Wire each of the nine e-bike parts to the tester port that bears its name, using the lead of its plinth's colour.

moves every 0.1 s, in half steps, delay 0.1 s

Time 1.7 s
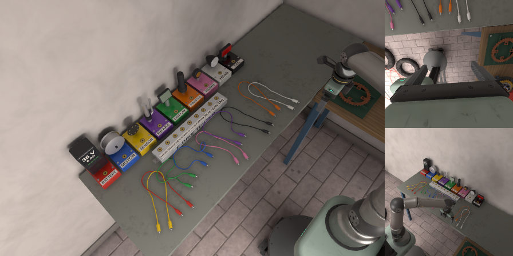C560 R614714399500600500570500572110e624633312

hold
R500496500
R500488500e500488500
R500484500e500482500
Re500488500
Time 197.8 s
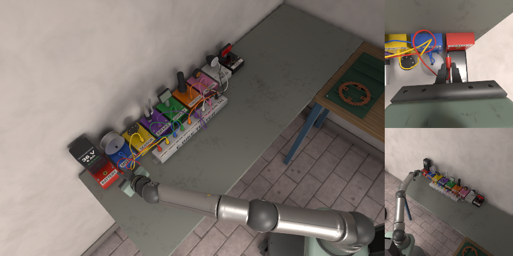C560 R407751348426543552442500418012e537712293

R444514517521470538500
R447516512518470536500e466620486
R448518504514470533500
R452526506509472525500
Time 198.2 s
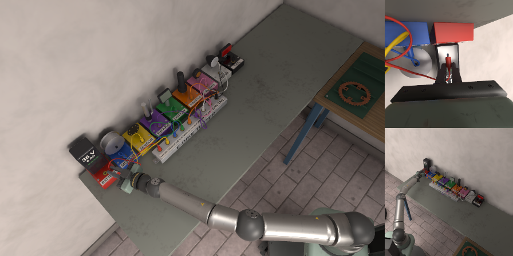C560 R395753351409514538461500408012e530731290

R466532506506478513500
R485526506503488506500
R494512501
hold
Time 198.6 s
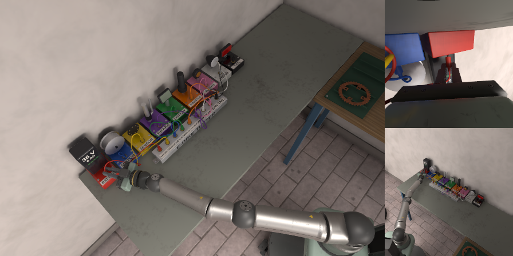C560 R389758352404504526474501403012e529748302

hold
hold
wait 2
R500506502
R498510502
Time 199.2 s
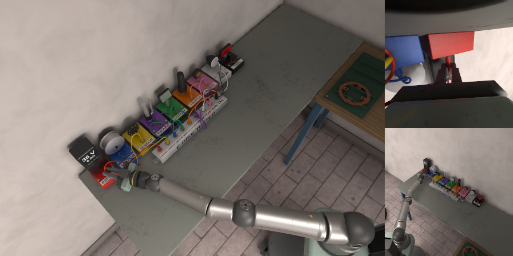C560 R388758352404504526474501403012e529749303

R496510502
R498506502
R498508500
R498510500
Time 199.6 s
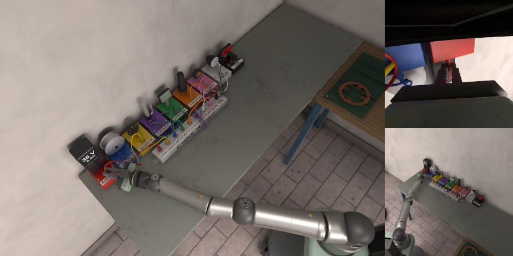C560 R388760352404504526474500403012e529751305

R498512500
R498514500
hold
R498510500
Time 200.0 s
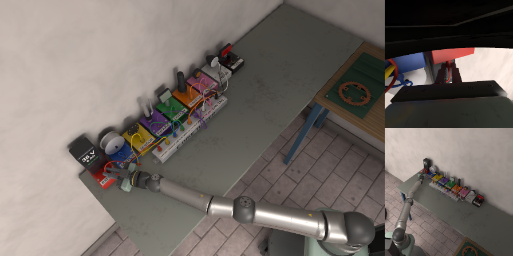C560 R388760352404503526474500403012e530753307

hold
hold
R498500500
R500492498
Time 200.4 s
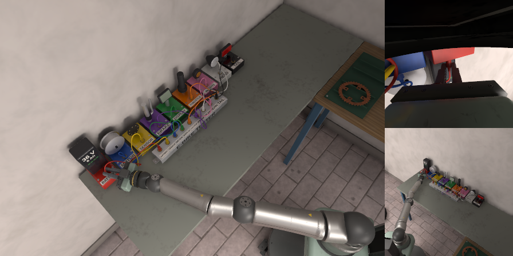C560 R388760352404503526474501403012e530753307

R506492497
R512492497
R510500497
R506504499
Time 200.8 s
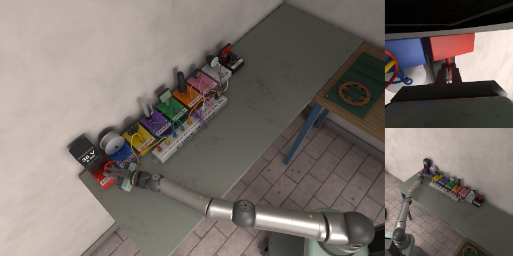C560 R389759352404504526474500403012e529749301

R500506500
R498508500
R498510500
R498512500
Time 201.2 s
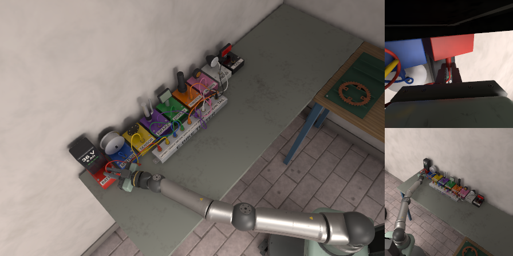C560 R390759352404503526474501404012e528749300

R496516500
R496520500
hold
R496516500
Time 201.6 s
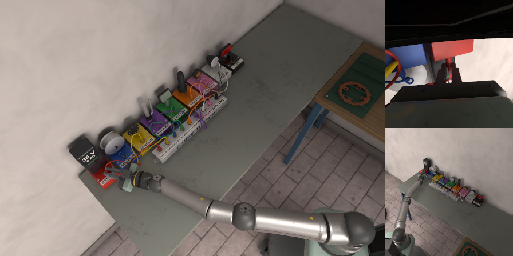C560 R390759352404502526474501404012e528750300

hold
R496516500498500496500
hold
hold
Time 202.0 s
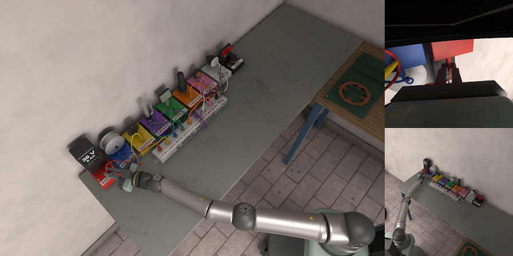C560 R390759352404503526474500404012e528749300

R498506500
R496500500
R492498501
R492498503
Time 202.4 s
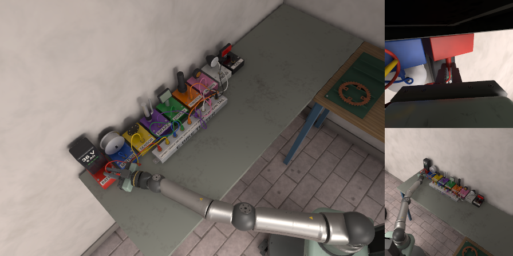C560 R389759352404504526474500403012e529749301

R496500502
R500504500
R500506498
R498508498
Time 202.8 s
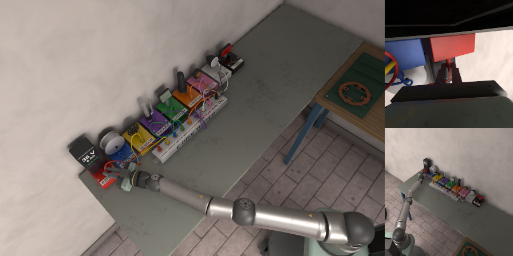C560 R388759352404504526474500404012e529750304

R496510500
R498510500
R500512500
R500516500
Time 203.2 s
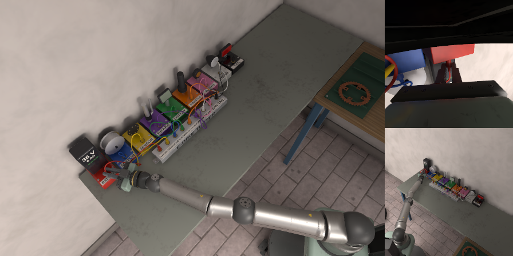C560 R388760352404503526474500403012e529752306

R498514500
R498512500
R498510500
hold
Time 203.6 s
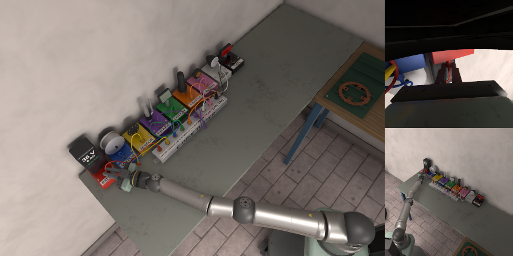C560 R388760352404503526474500403012e529752306

hold
R498502500500500500500
hold
hold
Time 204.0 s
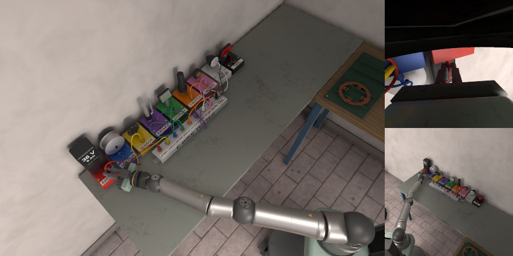C560 R388760352404503526474500404012e529752306

hold
R498502500500500500510
R498502500500500500506
hold
hold
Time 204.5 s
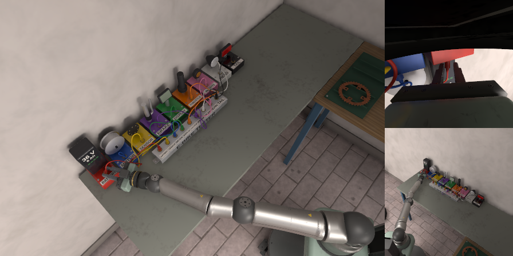C560 R388761352404504526474500404018e529752307

R504496500
R512488497
R515482494
R512482497
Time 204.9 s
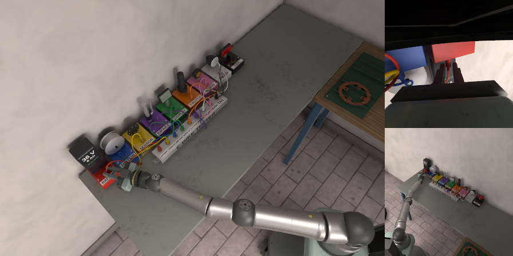C560 R389759352404503526474500404018e529749302

R508488499500500502500
hold
hold
R500500502
